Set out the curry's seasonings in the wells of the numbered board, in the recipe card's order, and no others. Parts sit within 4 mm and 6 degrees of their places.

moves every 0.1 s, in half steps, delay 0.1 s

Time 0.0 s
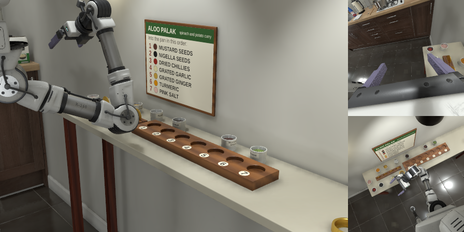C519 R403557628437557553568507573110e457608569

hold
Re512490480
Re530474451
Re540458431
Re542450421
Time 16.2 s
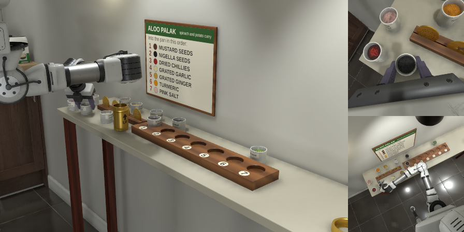C519 R410631677512584554598500479049e462568580

R510432492
R520414482500504500500
R537410467500508500500
R554416454500510500500
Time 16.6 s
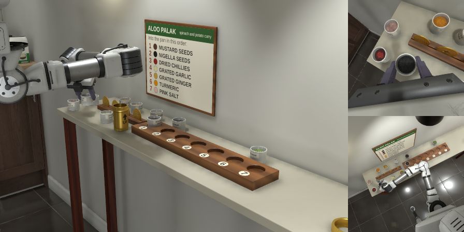C519 R412615674513583553597500476049e464559574

R569434442500512500500
R576448436500516500500
R581464431500518500500
R584474427500518500500
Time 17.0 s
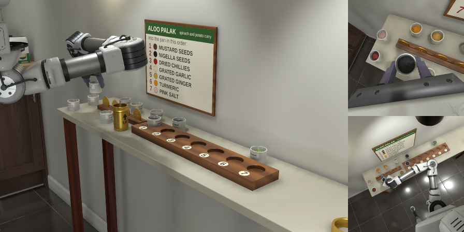C519 R425603663518583552595500468049e467554560

R586484425500518500500
R589490424498518500500e506492399
R589494424498518500500
R587498424500518500500
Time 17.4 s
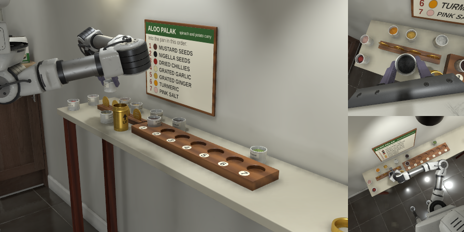C519 R442599647524583550590500456049e470552539

R587502424500518500500
R588502426500518500500
R588502426500518500500
R587506424500518500500
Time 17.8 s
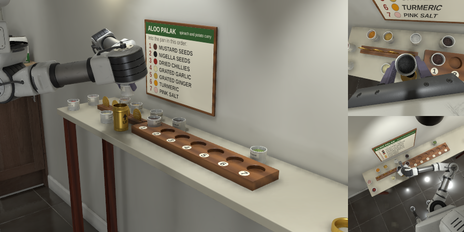C519 R460599630530583546583500445049e468554517

R587512424500518500500
R586518425498518500500
R584528427498516500500
R579540430500516500500
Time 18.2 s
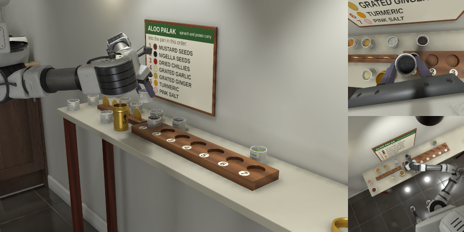C519 R478601614536584542575500434049e462558500

R567554440500514500500
R552564453500512498500
R532560472
R515548487
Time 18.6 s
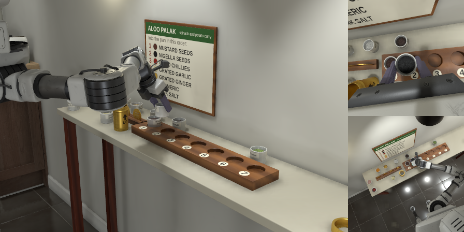C519 R492612601540584538569500427049e457565490

R505526495
hold
R498500500
hold
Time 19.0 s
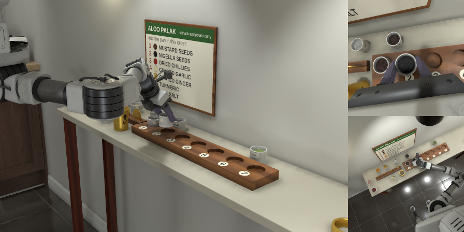C519 R494619599541583538568500427049e456569488

R500502502500502500504
R505512503
R509522506
R507530504
R504530503
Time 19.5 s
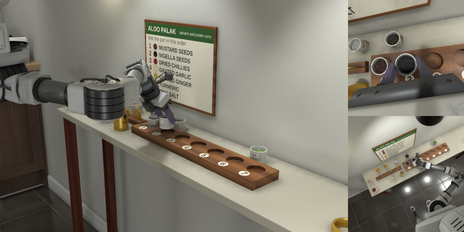C519 R495622600541583537567500426049e457571489

R502526500
R500518500
R500510500
R500504500
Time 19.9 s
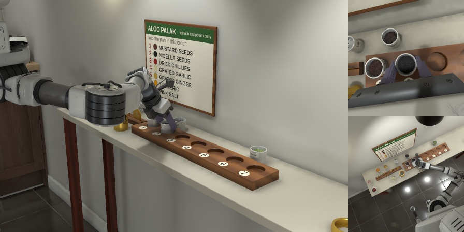C519 R496627600541583537567500426050e457574490

hold
hold
R500502500500500500519
hold
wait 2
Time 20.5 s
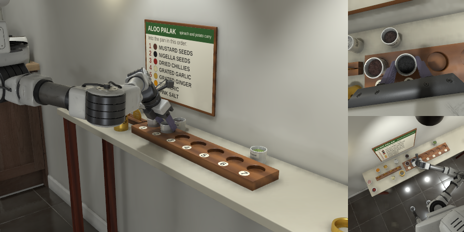C519 R496627600541583537567500426054e457574490

hold
hold
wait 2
R500478500
R495456503500498500500
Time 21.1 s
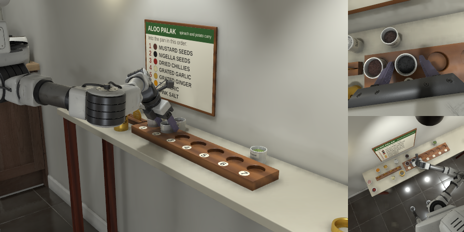C519 R496627600541583537567500426069e457574490

R481436515500496500500
R463428531500492500500
R443432550500488500500e519452538
R426446563500486500500
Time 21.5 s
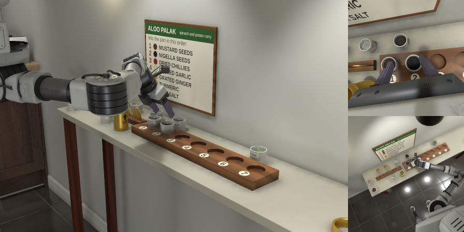C519 R491613604540583539570500429069e458567491

R417462569500484500500
R412474572500484500500
R410482574500484500500
R409488576500482500500
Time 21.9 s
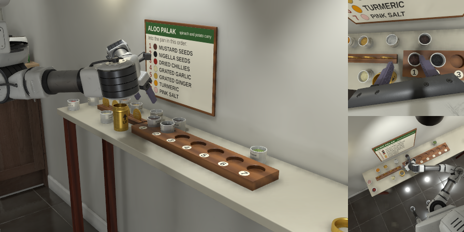C519 R473606619535583543578499437069e464560503

R410494574502482500500
R412498574502482500500
R410498574500482500500
R409500576500484500500
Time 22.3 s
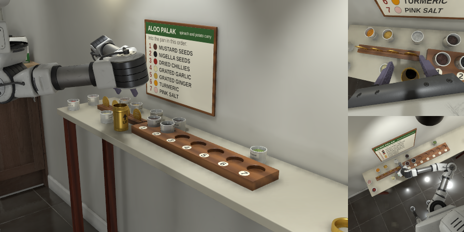C519 R455604636529583547585500448069e469558521

R410500574500484500500
R410500574502482500500
R410500574502482500500
R410500574500482502500
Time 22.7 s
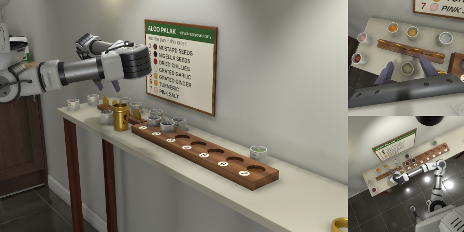C519 R436604652523583551591500459069e470556544

R410502574500482500500
R410504574502484500500
R410508572502484500500
R410512572502482500500
